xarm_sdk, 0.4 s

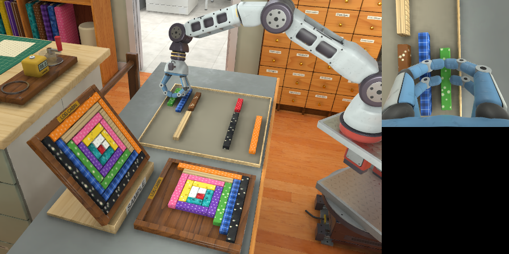R 871 -484 22, 31 30 -90, 70 -71 0, 0, tips 18 -8 131, 18 5 131, -18 16 131, -18 -16 130. Base. Camera 1444 629 758, -42 -70 -58, -87 50 2
arm.set_servo_cartesian([871.4, -483.6, 22.4, 179.7, -25.4, 44.8])
arm.set_gripper_position(0)
arm.move_thumb(18.4, -8.0, 130.7)
arm.move_index(18.4, 5.2, 131.2)
arm.move_middle(-18.4, 16.0, 130.6)
arm.move_ring(-18.4, -16.1, 130.5)
base.move(0.0, 0.0, 0.0)

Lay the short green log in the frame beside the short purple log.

arm.set_servo_cartesian([874.1, -479.5, 39.0, 180.0, -25.7, 44.1])
arm.move_thumb(18.4, -6.4, 129.1)
arm.move_index(18.4, 1.5, 129.1)
arm.move_middle(-18.4, 12.1, 129.6)
arm.move_ring(-18.4, -12.6, 129.0)
